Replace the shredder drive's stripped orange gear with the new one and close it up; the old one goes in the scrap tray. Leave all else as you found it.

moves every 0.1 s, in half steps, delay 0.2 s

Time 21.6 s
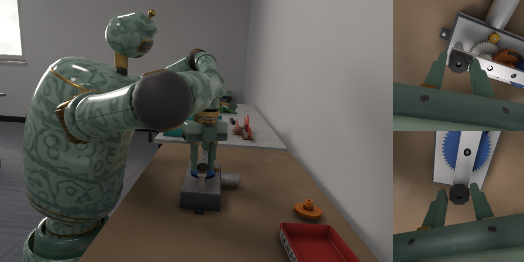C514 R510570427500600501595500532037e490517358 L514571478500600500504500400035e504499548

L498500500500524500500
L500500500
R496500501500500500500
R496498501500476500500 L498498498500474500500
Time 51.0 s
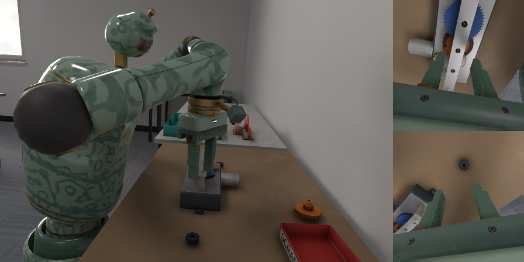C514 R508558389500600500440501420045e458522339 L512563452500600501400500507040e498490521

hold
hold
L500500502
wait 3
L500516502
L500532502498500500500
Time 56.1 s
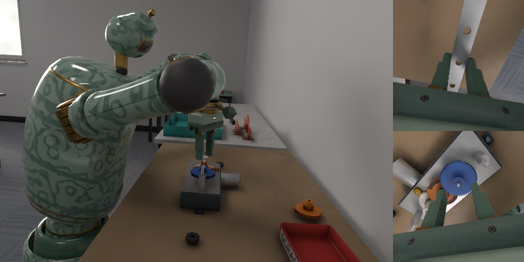C514 R511566441501600500440501420039e499511370 L507558526500600500400500508024e477505593

R498528500
R498526500500500500500
R498524498
R498514498
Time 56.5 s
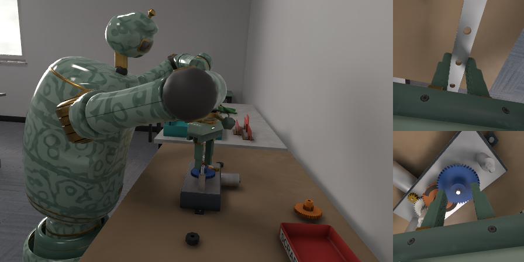C514 R511574442500600500440500420039e500515370 L507558526500600500400500508024e477505593

hold
hold
R498498500500500500462
hold
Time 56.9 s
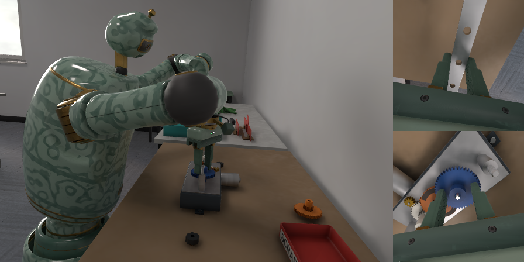C514 R511576441500600500440500420039e501517370 L507558526500600500400500508024e477505593

hold
hold
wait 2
R500474500
R500448500
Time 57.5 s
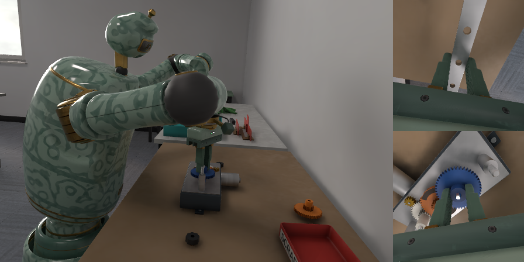C514 R511576441500600500440500420023e501517370 L507558526500600500400500508024e477505593

R498436500
R500436500
R503438495
R504438487
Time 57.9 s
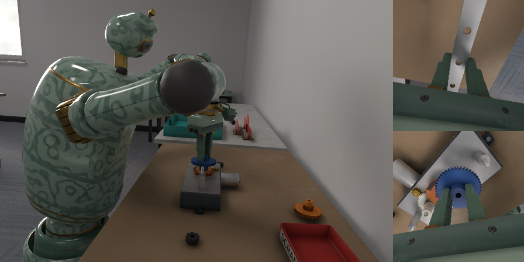C514 R511567441500600500440500420022e499512370 L507558526500600500400500508024e477505593

R509446470 L498498500
R518460452
R527480429
R532500412
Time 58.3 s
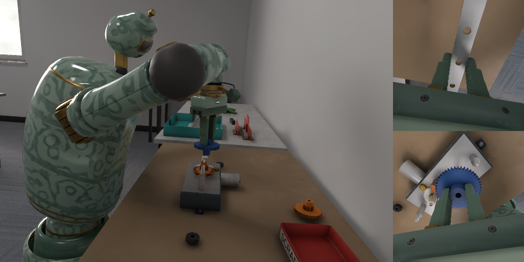C514 R513554437500600501440500420022e495506368 L507558526500600499400500508024e477505593

R534516403
R533530405
R531548416
R525566429
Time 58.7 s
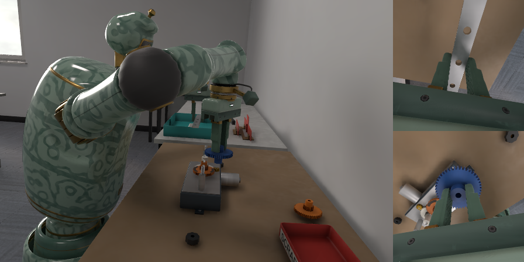C514 R520555418500600501440501420022e485509357 L507558526500600499400500508024e477505593

R518584448
R511592466
R503584483
R499564494
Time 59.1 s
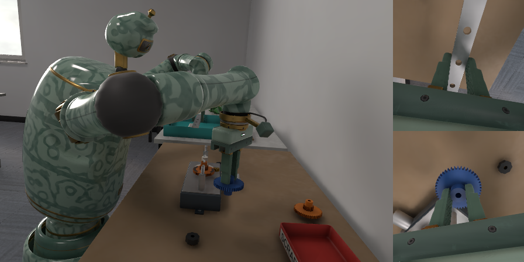C514 R525570404500600501440500420022e479518349 L507558526500600499400500508024e477505593

R500534498
R498510500
hold
hold
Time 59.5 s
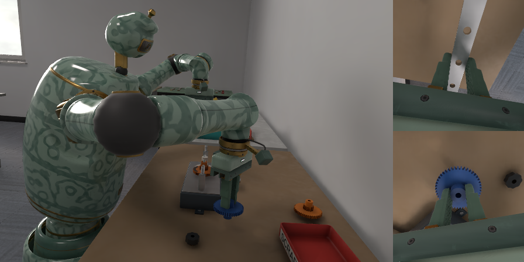C514 R526582403500600500440500420022e479524347 L507558526500600500400500508024e477505593

R500516500
R498534500
R498534500
R498524498
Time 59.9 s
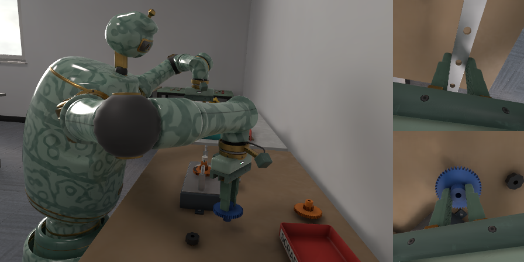C514 R526584403500600500440500420022e479525347 L507558526500600500400500508024e477505593

R498512500
hold
hold
hold
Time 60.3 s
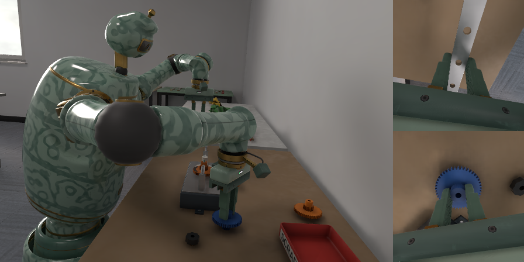C514 R526589403500600500440500420022e480527347 L507558526500600500400500508024e477505593

R500502500500500500516
hold
hold
hold
R498480500
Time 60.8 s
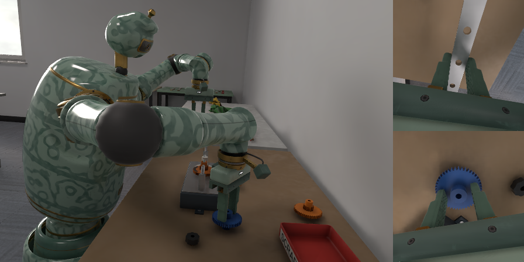C514 R526589403500600500440500420038e480527347 L507558526500600500400500508024e477505593

R498450500
R498424511
R494412527e509454515
R488416549498500500496
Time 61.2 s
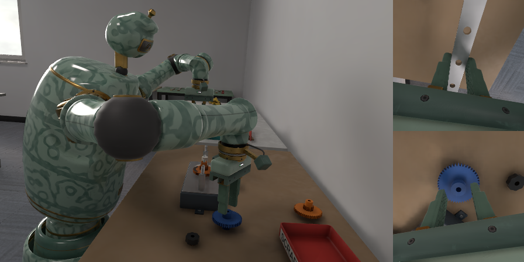C514 R526582403500600500440500420038e479525347 L507558526500600500400500508024e477505593

R481432568
R477452583
R475470593
R472482598
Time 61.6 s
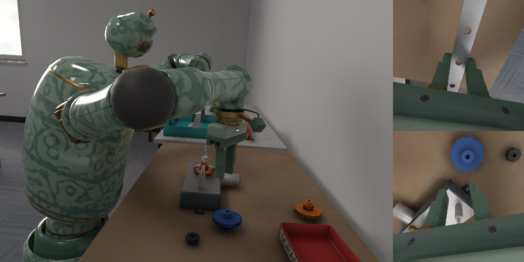C514 R523566415500600499440500420034e483516352 L507558526500600500400500508024e477504593

R472490600
R472494600
R472496600
R476508587
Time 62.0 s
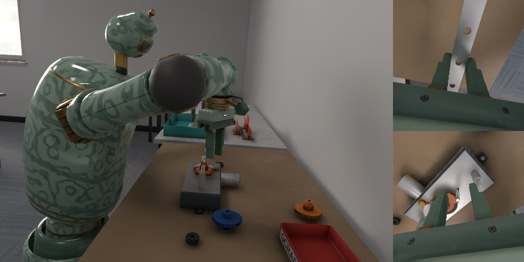C514 R517562436500600499440499420034e495511365 L507558526500600500400500508024e477504593

R484526560
R491528532
R496514513
hold
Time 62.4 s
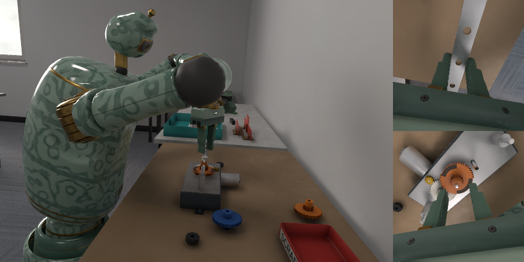C514 R512565452500600499440499420034e504510380 L507558527500600500400500508024e477504593

hold
R500500498
R500510498
R498524500502500500500
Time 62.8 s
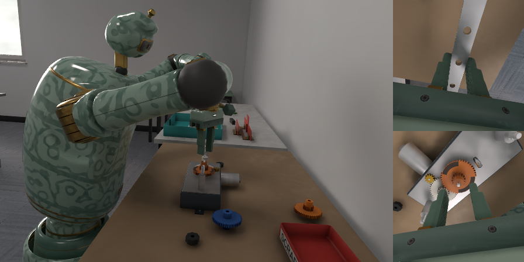C514 R512566453500600499440499420034e505511381 L507558526500600500400500508024e477505593

R498532500
R498530498
R498526498
R498524500
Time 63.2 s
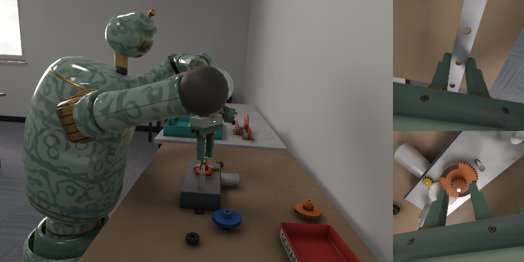C514 R512571453500600500440500420034e506514381 L507558526500600500400500508024e477505593

R498518500
R498508500
hold
hold
